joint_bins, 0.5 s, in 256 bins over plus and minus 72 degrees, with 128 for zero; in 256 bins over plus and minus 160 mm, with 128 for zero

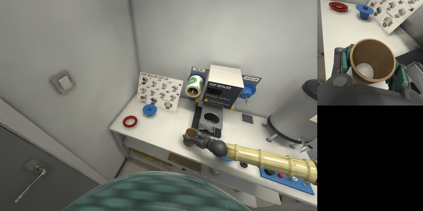R joints 49 71 90 131 0 30 65, 580 -186 94, 65 50 -57, 62 -79 1, 80. Torso joints 773. Base. Camera 131 5 843, 70 5 -72, 7 -100 0

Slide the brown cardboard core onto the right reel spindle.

153 137 114 136 163 122 73 216 128 128 128 128
